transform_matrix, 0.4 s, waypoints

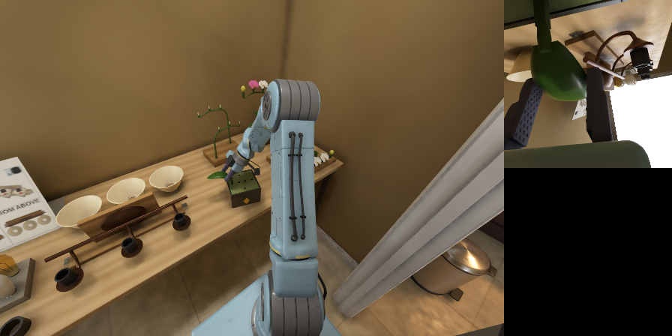R 525 -104 150, 15 60 -79, -96 27 2, 44. Camera 9 136 695, 61 -43 -66, -58 -82 0
matrix: -0.220 -0.964 0.152 0.525 -0.754 0.266 0.600 -0.104 -0.619 0.017 -0.785 0.150; gripper: 0.044

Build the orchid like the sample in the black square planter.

matrix: -0.220 -0.964 0.152 0.525 -0.754 0.267 0.601 -0.104 -0.619 0.018 -0.785 0.128; gripper: 0.035
